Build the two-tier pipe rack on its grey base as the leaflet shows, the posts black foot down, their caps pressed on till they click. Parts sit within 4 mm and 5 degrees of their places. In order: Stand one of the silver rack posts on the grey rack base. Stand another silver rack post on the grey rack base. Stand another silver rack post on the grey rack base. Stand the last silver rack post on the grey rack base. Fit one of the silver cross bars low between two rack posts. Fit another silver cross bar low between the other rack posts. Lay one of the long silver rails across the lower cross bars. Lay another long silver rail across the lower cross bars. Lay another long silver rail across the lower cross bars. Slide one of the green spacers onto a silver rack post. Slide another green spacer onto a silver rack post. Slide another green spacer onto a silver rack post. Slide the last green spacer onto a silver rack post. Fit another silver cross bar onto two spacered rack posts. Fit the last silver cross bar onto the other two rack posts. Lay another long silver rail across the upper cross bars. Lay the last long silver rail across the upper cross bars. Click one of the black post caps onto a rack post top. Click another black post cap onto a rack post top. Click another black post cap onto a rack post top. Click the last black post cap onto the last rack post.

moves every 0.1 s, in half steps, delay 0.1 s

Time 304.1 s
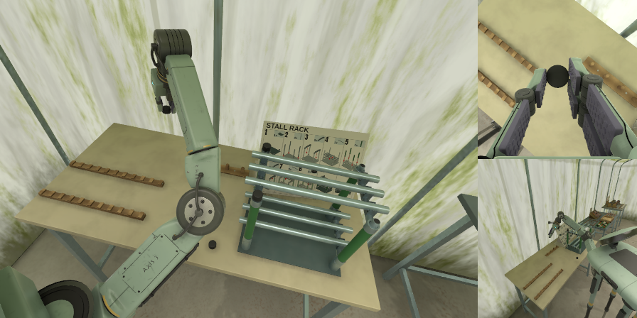C544 R455598407474588540588505547025e493603317

R498498507
R500502500500500500500
R500502500
R500500500
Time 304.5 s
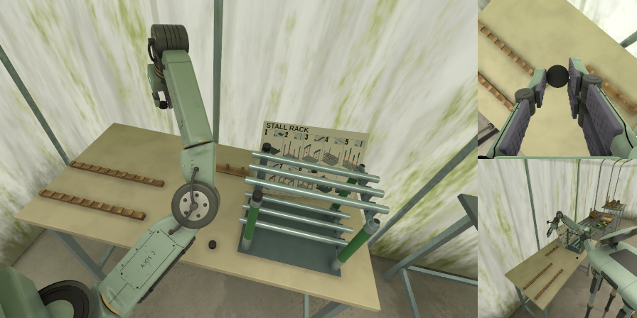C544 R453597409472587541587504549025e491602318

B505497495
B512490486
B521483475
B528476466
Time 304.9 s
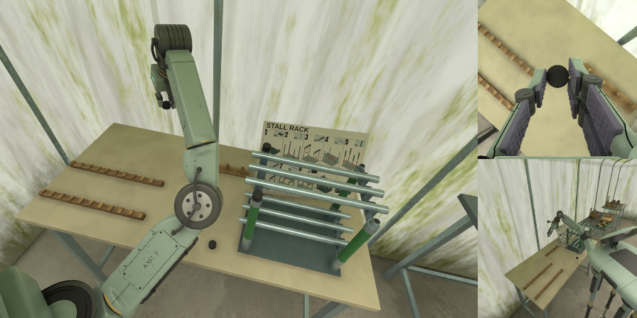C544 R458597409474587541588504548025e495602317

B535470458
B541464451
B545460445
B548457441
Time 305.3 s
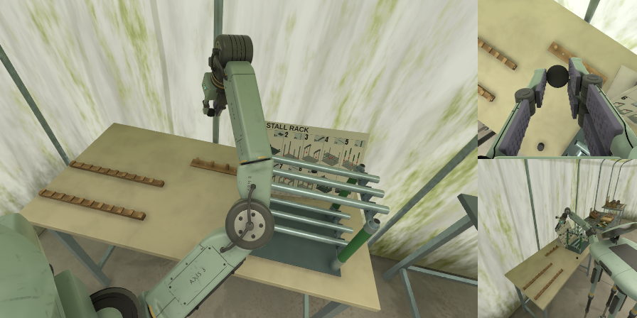C544 R498597402479587544593504537025e523602307

B549457440
B549457440
B547458442
B544460445
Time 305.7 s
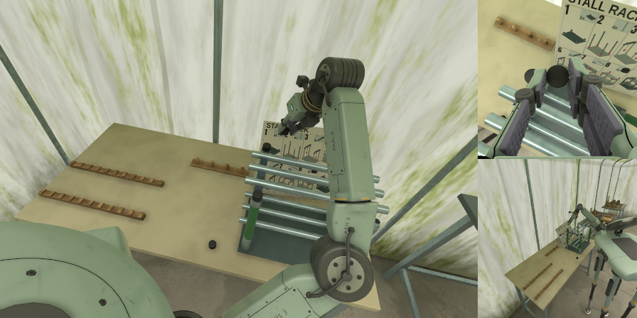C544 R556597383486587547598505520025e564602285

B541464450
B535470457
B529476465
B521483475
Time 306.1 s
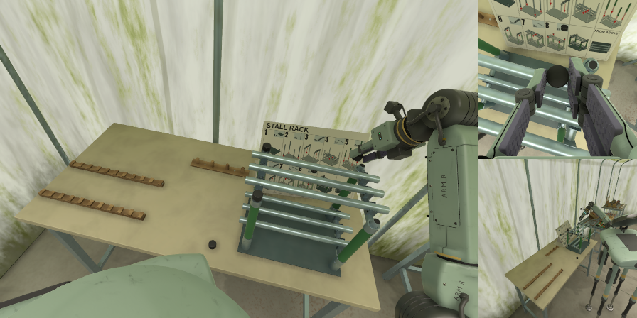C544 R601597359493587549600505505025e594602261

B512490485
hold
hold
hold
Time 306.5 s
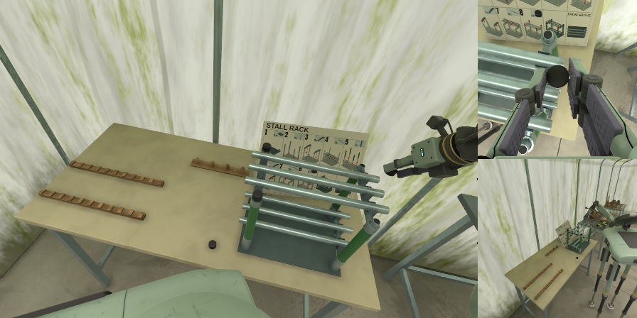C544 R615597349496587549600505500025e603602252

hold
hold
hold
hold
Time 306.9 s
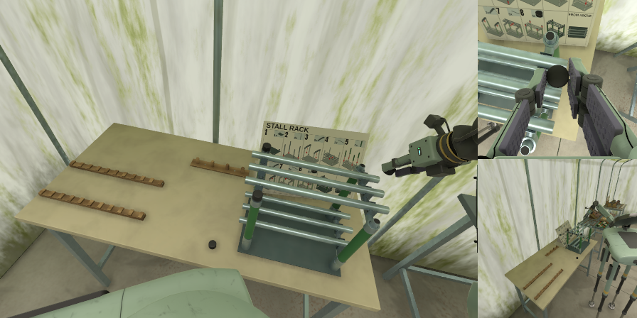C544 R614597350496587549600504500025e602602252

R496496514
R490494531500498500500
R485498557498494499500
R483508578496490500500
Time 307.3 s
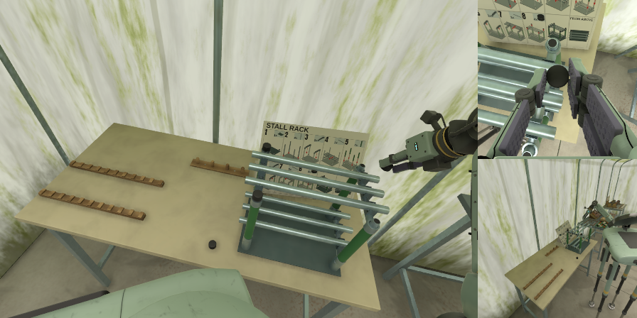C544 R613596354496587549600505501025e601601255

R483528587493488497500
R489542578495490491500
R494538557500494491500
R498528534501496494500
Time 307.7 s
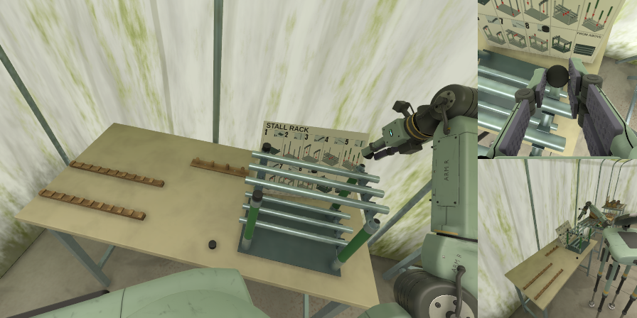C544 R610602371495589545600502509025e595601273

R500514515
hold
R500500500
R500500500
R500502500
